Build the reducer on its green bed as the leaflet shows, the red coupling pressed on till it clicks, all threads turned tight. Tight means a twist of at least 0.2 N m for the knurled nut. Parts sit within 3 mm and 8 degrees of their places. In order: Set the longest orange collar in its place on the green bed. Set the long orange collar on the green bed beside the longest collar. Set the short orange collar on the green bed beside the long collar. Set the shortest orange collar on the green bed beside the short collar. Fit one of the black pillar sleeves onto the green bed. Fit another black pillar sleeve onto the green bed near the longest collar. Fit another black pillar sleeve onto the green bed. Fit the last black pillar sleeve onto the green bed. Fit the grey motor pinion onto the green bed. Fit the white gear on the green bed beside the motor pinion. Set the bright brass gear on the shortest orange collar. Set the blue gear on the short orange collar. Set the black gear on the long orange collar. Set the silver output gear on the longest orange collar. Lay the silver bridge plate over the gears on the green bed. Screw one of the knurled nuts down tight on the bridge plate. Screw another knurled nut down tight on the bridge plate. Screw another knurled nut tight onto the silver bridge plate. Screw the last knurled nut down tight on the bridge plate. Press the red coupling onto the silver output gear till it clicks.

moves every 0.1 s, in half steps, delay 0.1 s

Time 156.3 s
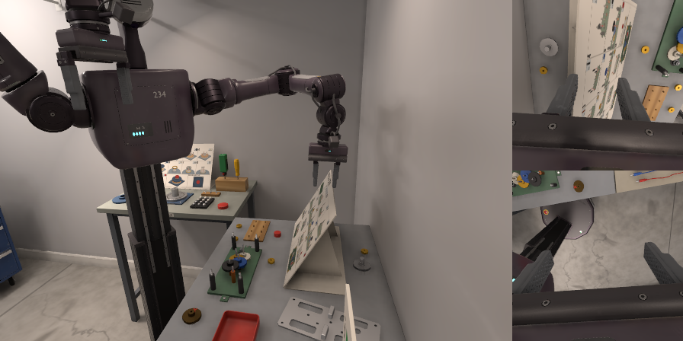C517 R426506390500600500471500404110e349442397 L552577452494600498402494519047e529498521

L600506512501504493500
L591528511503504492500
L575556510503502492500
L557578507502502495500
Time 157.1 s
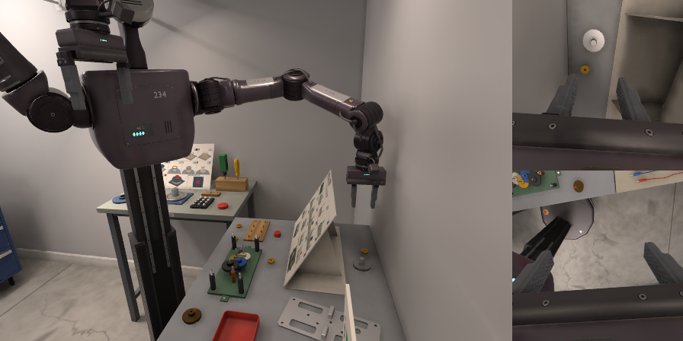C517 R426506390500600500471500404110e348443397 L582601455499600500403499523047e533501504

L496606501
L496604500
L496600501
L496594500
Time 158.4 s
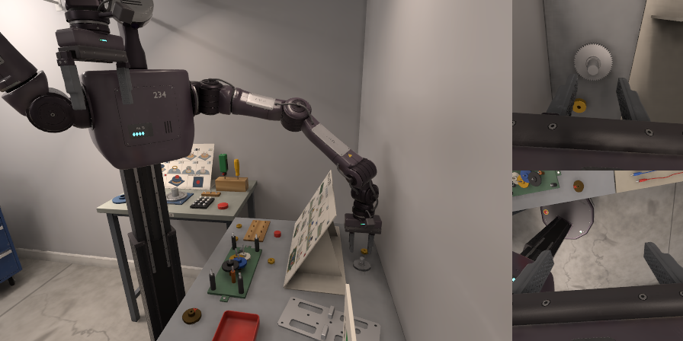C517 R426506390500600500471500404110e348443397 L582641455500600500403500522047e531525489

hold
L496496501
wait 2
L491516495
L489536489
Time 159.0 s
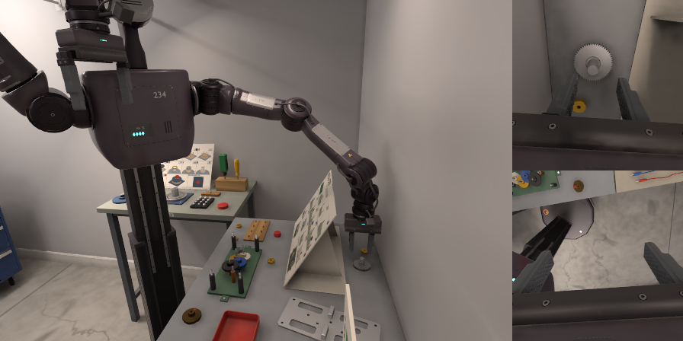C517 R426506390500600500471500404110e348443397 L582641455500600500403500522047e531525489

L490542491
L495534498
L496520501
hold
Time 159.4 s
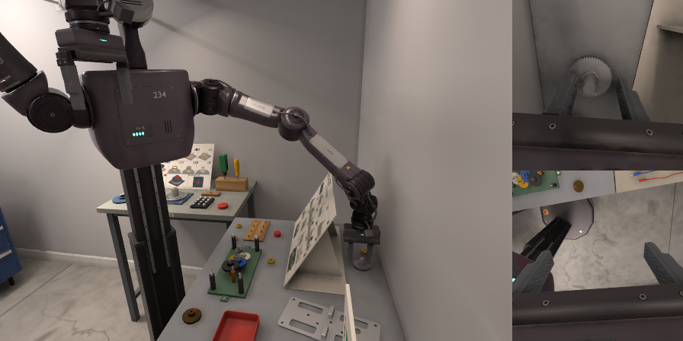C517 R426506389500600500471500404110e348443397 L581650453500600500403500522047e528532483

L496496501
L496494501499500498460
L496496501500500500460
L496498501500500500460
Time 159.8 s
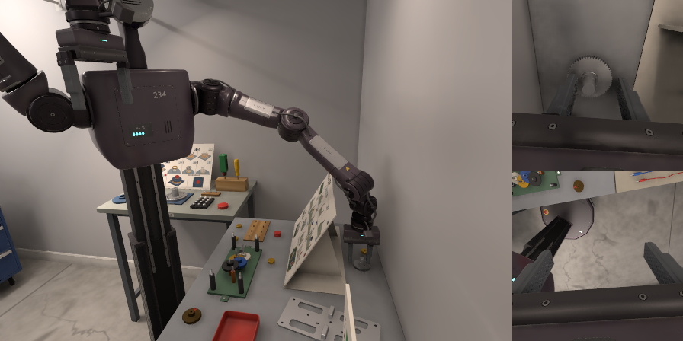C517 R426506390500600500471500404110e348443397 L581650454500600500403500522047e528533483

hold
L496496501500500500467
hold
hold
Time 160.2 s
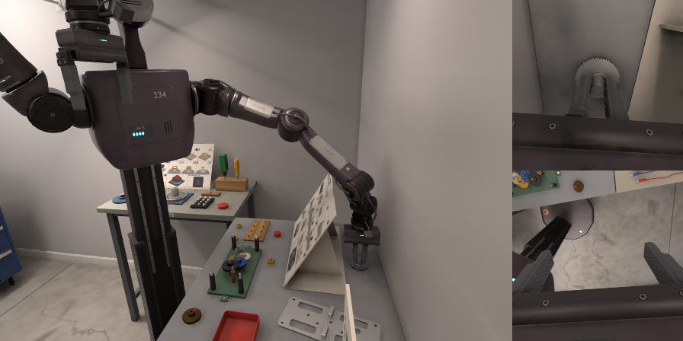C517 R426506390500600500471500404110e348443397 L581650454500600500403500522015e528533483

hold
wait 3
L496462500
L496428500e522438532
L496404501
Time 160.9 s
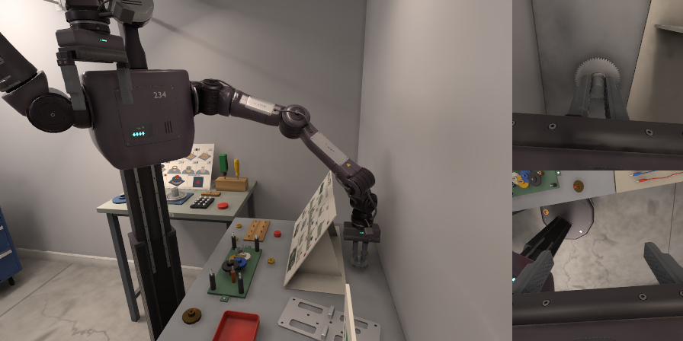C517 R426506389500600500471500404110e348443397 L581645453500600500403500523015e529531485

L495394504
L496388501
L496390500
L495392498
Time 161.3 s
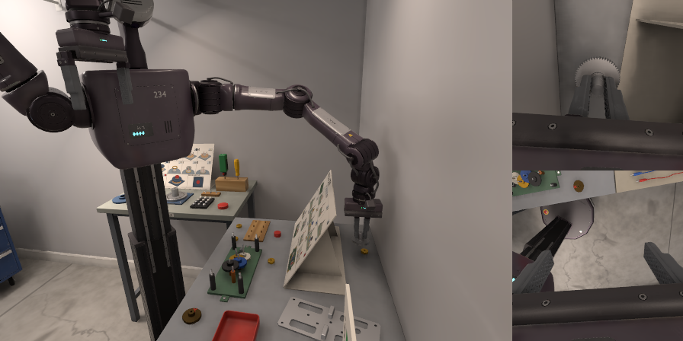C517 R426506390500600500471500404110e348443397 L581623454500600500403500523015e533515496

L493392499
L490392497
L486392497e496456517
L476394495
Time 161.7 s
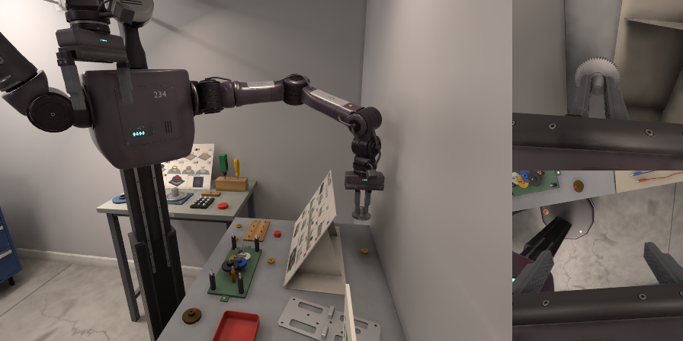C517 R426506390500600500471500404110e348442397 L580599453500600500403500523015e533505505

L466396490
L451406485501498502500
L436418481501498504500e493462505
L418440479503498501500e491454506
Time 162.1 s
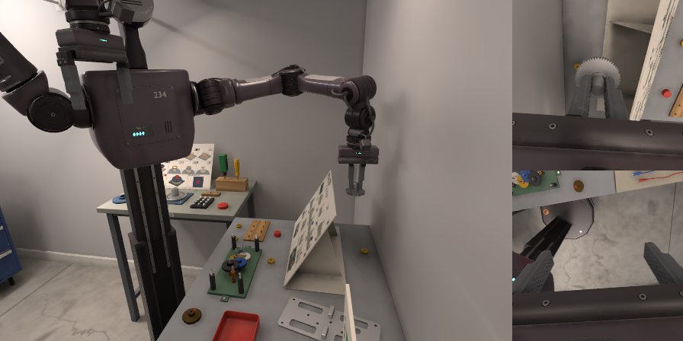C517 R426506390500600500471500404110e348443397 L572578451499600500402499522015e532498510

L404462481504494499500e491464510
L398492487504492499500e494484511
L397516492503490497500e498500505
L401532495505488496500
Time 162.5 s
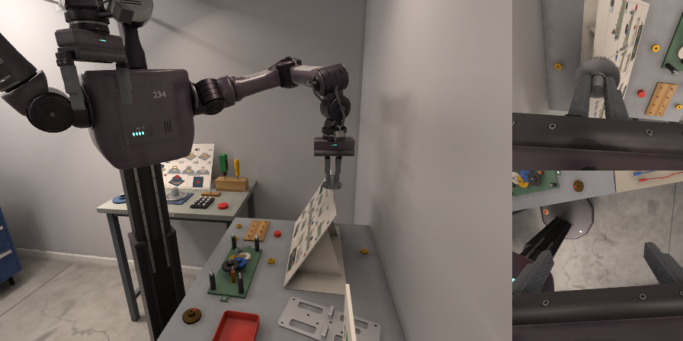C517 R426506390500600500471500404110e348442397 L551573447501600503402500517015e530491514

L403542496504490499500
L406550493502492499500
L407554490500492500500
L409556489498494501500
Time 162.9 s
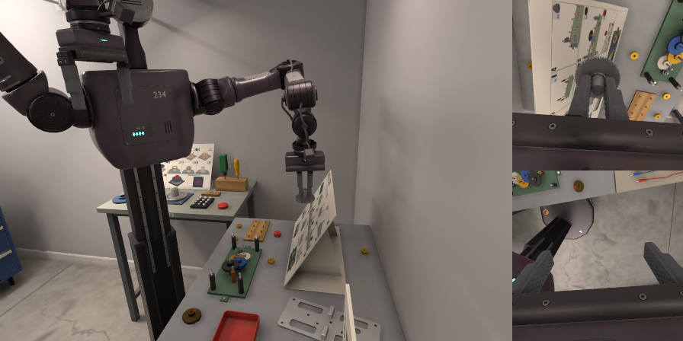C517 R426506390500600500471500404110e349442397 L531583446503600505401502510015e530493513

L411558488498494501500e509506458
L411560488499494503500e509506449
L413560488497496503500
L413558488496496501500
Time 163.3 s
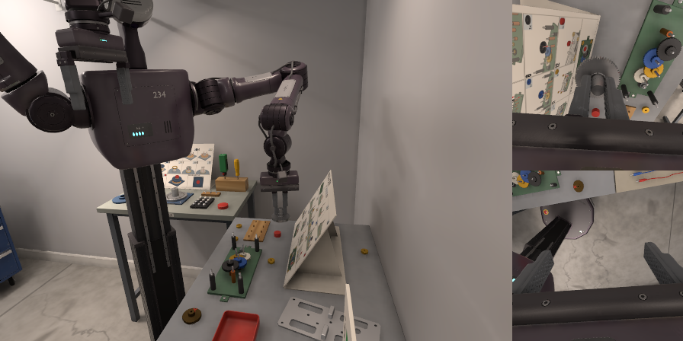C517 R426506390500600500471500404110e349442397 L512597443501600504400501505015e532495504

L413558488496494501500e506544439
L413556488496494501500e502554435
L412556486496494501500
L412556486498494501500
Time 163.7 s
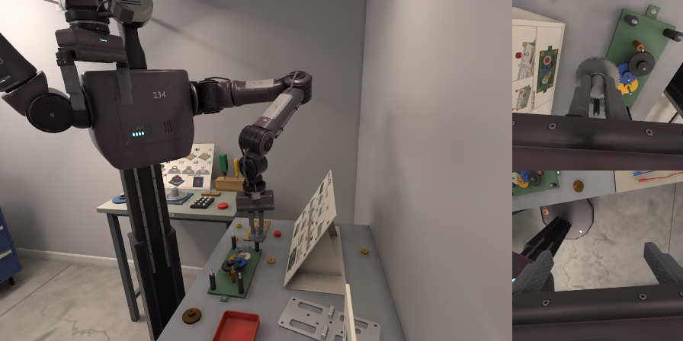C517 R426506390500600500471500404110e349443397 L493610440500600502400500501015e533504490

L417558486498494501500
L430556487497496499500
L447552491497496499500
L469546498
